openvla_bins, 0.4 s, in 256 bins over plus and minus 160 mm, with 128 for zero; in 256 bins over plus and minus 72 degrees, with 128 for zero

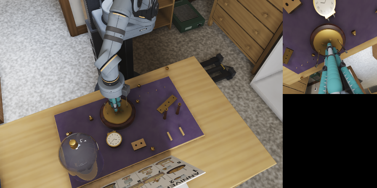R -114 52 1035, 0 54 84, -81 49 -32, 15. Base. Camera 975, 0 -54 -84

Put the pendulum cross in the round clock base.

128 129 130 128 128 128 0 128 128 128
